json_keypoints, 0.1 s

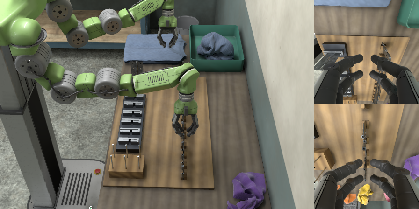R 654 -248 184, 0 -26 -97, 100 1 0, 14, tips 18 -15 147, 18 15 146, -18 15 146, -18 -15 146. L 566 332 219, 0 -25 -97, 100 0 0, 14, tips 18 15 146, 18 -15 146, -18 -14 146, -18 14 146. Base. Camera 611 -1375 1369, -4 73 -68, 100 5 -2
{"right": {"points": [653.7, -217.0, 300.2, 636.7, -248.4, 184.4, 670.7, -248.0, 184.3], "thumb": [18.4, -15.0, 146.7], "index": [18.4, 15.0, 146.2], "middle": [-18.4, 15.0, 146.2], "ring": [-18.4, -14.7, 146.2]}, "left": {"points": [566.6, 362.3, 335.5, 583.4, 331.9, 219.4, 549.2, 331.9, 219.5], "thumb": [18.4, 15.3, 146.5], "index": [18.4, -14.8, 146.3], "middle": [-18.4, -14.3, 146.3], "ring": [-18.4, 14.4, 146.3]}, "base": [0.0, 0.0, 0.000]}

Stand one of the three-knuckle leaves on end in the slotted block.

{"right": {"points": [654.2, -216.8, 300.6, 637.2, -248.1, 184.7, 671.4, -247.7, 184.6], "thumb": [18.4, -15.4, 146.8], "index": [18.4, 15.3, 146.3], "middle": [-18.4, 15.3, 146.3], "ring": [-18.4, -15.0, 146.3]}, "left": {"points": [566.5, 362.4, 335.5, 583.3, 332.0, 219.3, 548.9, 331.9, 219.4], "index": [18.4, -15.2, 146.4], "middle": [-18.4, -14.6, 146.4], "ring": [-18.4, 14.7, 146.4]}, "base": [0.0, 0.1, 0.000]}
